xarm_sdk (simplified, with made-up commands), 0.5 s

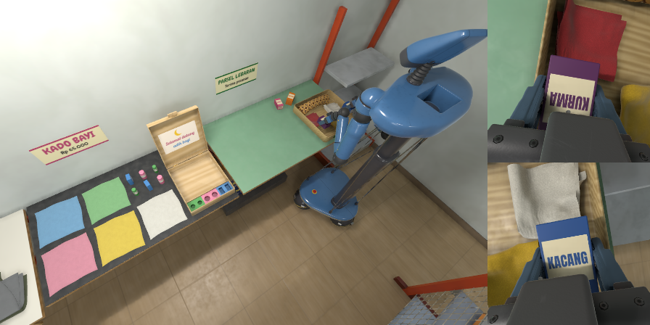R 379 -231 956, 42 -1 -91, -1 -100 0, 59. L 361 78 964, 50 0 -87, 0 -100 0, 58. Base. Camera -338 1358 2323, 43 -33 -84, -54 -84 5
right.set_servo_cartesian([378.7, -230.7, 955.6, 179.7, -25.1, -0.4])
right.set_gripper_position(531)
left.set_servo_cartesian([361.3, 78.2, 964.4, -179.9, -29.8, 0.1])
left.set_gripper_position(528)
base.move(0.0, 0.0, 0.0)

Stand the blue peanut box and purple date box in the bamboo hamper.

right.set_servo_cartesian([343.9, -231.3, 932.5, 179.8, -25.2, -0.1])
right.set_gripper_position(510)
left.set_servo_cartesian([340.3, 75.9, 930.4, -180.1, -29.7, 0.1])
left.set_gripper_position(510)
base.move(0.1, 0.0, 0.0)
